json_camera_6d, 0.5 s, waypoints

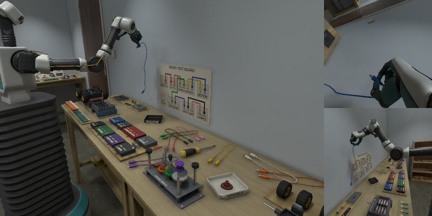R -154 -432 1519, 50 61 62, -33 -53 78, 0, tips 22 36 106, 19 56 108, 7 45 62, -10 43 56, -22 42 51. Base. Camera 533, -3 -95 -31
{"arm": {"position": [-0.154, -0.432, 1.519], "rotation": [-0.802, 0.593, 0.067, -0.327, -0.530, 0.783], "gripper": 0.000, "thumb": [0.022, 0.036, 0.106], "index": [0.019, 0.056, 0.108], "middle": [0.007, 0.045, 0.062], "ring": [-0.010, 0.043, 0.056], "little": [-0.022, 0.042, 0.051]}, "base": [0.000, 0.000, 0.000]}

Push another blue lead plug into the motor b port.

{"arm": {"position": [-0.130, -0.435, 1.527], "rotation": [-0.546, 0.833, -0.086, -0.579, -0.301, 0.757], "gripper": 0.000, "thumb": [0.021, 0.050, 0.098], "index": [0.022, 0.042, 0.099], "middle": [0.007, 0.046, 0.060], "ring": [-0.010, 0.044, 0.055], "little": [-0.022, 0.042, 0.050]}, "base": [0.000, 0.001, 0.000]}
